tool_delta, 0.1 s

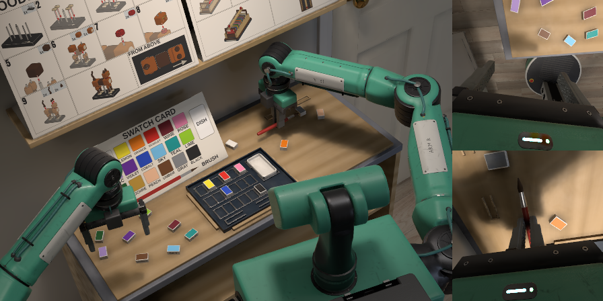R 39 1283 1424, 0 100 0, 55 0 -84, 9. L -326 1164 952, 0 100 0, 95 0 32, 110. Base. Camera 1331, -6 70 72, 100 8 0

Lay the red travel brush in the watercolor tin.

R458535499499499500497 L500500500 B500500500
